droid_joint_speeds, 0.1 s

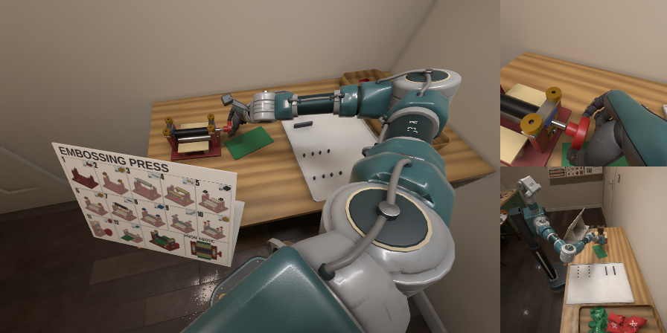R joints 73 76 -94 114 38 -41 102, 544 -273 876, 22 42 -88, 87 -49 -1, 33, tips 16 13 124, 16 77 125, 6 45 62, -10 43 56, -22 42 51. Torso joints 673. Base. Head -36 58. Camera 108 -46 1380, 43 -31 -85, -59 -80 0

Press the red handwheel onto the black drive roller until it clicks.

[-0.01, -0.09, 0.02, -0.01, -0.03, -0.07, 0.05, 0.81, 0.000, 0.000, 0.000, 0.000, 0.000, 0.000, 0.000, 0.000, 0.000, 0.000, 0.000, 0.000, 0.000, 0.000, 0.000, 0.000, 0.000, 0.000, 0.00, 0.00, 0.00]
